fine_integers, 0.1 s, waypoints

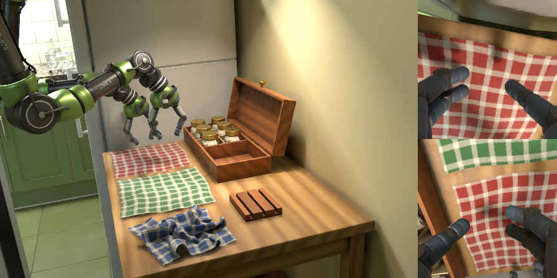R 480 32 116, -1 2 -100, -100 -6 1, 40, tips 0 -29 145, 12 28 147, -12 28 146. L 397 202 53, 9 4 -99, 97 20 10, 40, tips 0 29 145, 12 -29 146, -12 -28 147. Base. Camera 423 -1239 522, 14 93 -33, 98 -17 -7
48005,3238,11599,-22796,21550,298,3964,0,-2873,14518,1152,2823,14684,-1151,2779,14643,39740,20245,5283,19455,23973,1355,4019,0,2879,14501,1152,-2867,14647,-1152,-2834,14667,0,0,0

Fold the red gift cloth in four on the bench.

42975,2506,6046,-22824,21534,330,3977,0,-2828,14529,1152,2830,14630,-1152,2743,14639,39802,20332,4211,20793,23656,-93,4096,0,2976,14497,1152,-2801,14640,-1151,-2821,14662,-12,27,-3
